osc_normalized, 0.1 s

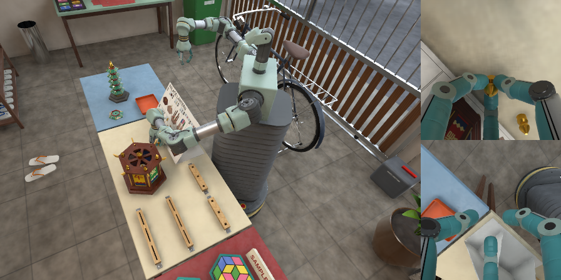R 485 -350 304, 0 0 -100, -80 60 0, 34, tips 0 -25 146, 21 12 147, -22 12 146. L 535 151 27, 0 1 -100, 84 55 0, 9, tips 0 12 146, 10 -6 146, -12 -6 146. Base. Camera 149 1103 1241, 5 -65 -76, -99 -15 7

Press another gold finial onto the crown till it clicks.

[0.000, 0.000, 0.000, 0.000, 0.000, 0.000, 0.52, 0.000, 0.000, 0.000, 0.000, 0.000, 0.000, 0.000, 0.000, 0.000, 0.003, 0.021, 0.135, 0.000, 0.000, 0.000, 1.00, 0.000, 0.000, 0.000, 0.000, 0.000, 0.000, 0.000, 0.000, 0.000, 0.000, 0.000, 0.000]
